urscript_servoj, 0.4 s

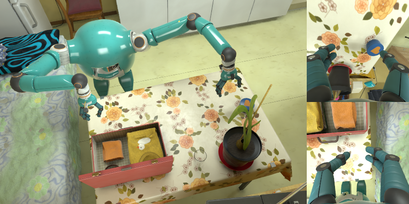R joints 137 62 -77 110 -80 91 -11, 498 -85 179, 22 1 -98, 0 -100 -1, 37, tips 0 -28 146, 12 26 147, -12 26 147. L joints 82 119 -60 78 109 -72 -94, 461 668 136, 24 13 -96, -18 98 8, 108, tips 0 64 145, 12 -62 147, -12 -62 146. Torso joints 315. Base. Camera 1206 162 1290, -55 6 -84, 18 98 -5
servoj([2.3857, 1.0779, -1.3423, 1.9256, -1.3906, 1.5874, -0.1848]) # right
rq_move(181) # right
set_thumb([0.000, -0.028, 0.146]) # right
set_index([0.012, 0.026, 0.147]) # right
set_middle([-0.012, 0.026, 0.147]) # right
servoj([1.4336, 2.0796, -1.0437, 1.3613, 1.9111, -1.2631, -1.6381]) # left
rq_move(37) # left
set_thumb([0.000, 0.064, 0.145]) # left
set_index([0.012, -0.062, 0.147]) # left
set_middle([-0.012, -0.062, 0.146]) # left
set_torso([0.315])
set_base([0.000, 0.000, 0.0000])

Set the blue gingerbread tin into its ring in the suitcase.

rq_move(180) # right
set_thumb([0.000, -0.028, 0.145]) # right
set_index([0.012, 0.027, 0.147]) # right
servoj([1.4124, 1.9833, -1.0235, 1.1798, 1.8490, -1.2573, -1.4425]) # left
rq_move(36) # left
set_index([0.012, -0.062, 0.146]) # left
set_base([0.000, 0.000, -0.0001])
